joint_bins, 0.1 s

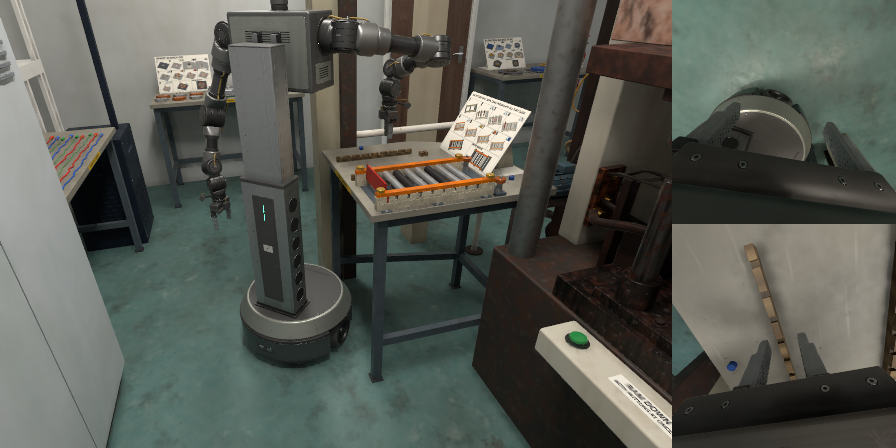R joints 77 49 -108 118 -69 -20 27, 395 -313 972, 0 0 -100, -77 -64 -1, 36. L joints 1 29 -122 44 15 -18 -145, -22 384 562, 0 0 -100, 98 18 0, 110. Torso joints 926. Base. Camera -1402 -974 1549, 78 41 -48, 45 -89 -2

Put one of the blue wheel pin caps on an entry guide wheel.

129 115 129 123 126 130 136 84 128 128 128 128 128 128 128 255 128 128 128 128
